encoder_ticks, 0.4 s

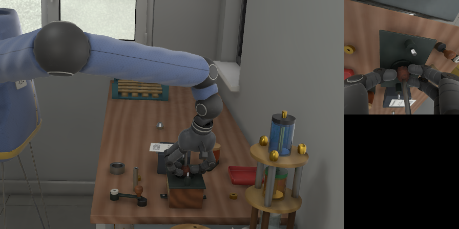R joints 117 48 -123 100 -66 36 -49, 736 -284 87, -18 32 -93, -97 -23 11, 23, tips 0 -22 158, 15 23 160, -15 22 160. Torso joints 531. Base. Camera 703 -1702 737, -1 95 -31, 100 3 6
3384,2591,647,3191,1298,2453,1492,23,0,-22,158,15,23,160,-15,22,160,531,0,0,2048

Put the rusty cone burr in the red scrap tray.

3394,2561,628,3169,1277,2484,1385,7,0,-1,145,15,3,150,-15,2,149,531,0,0,2048
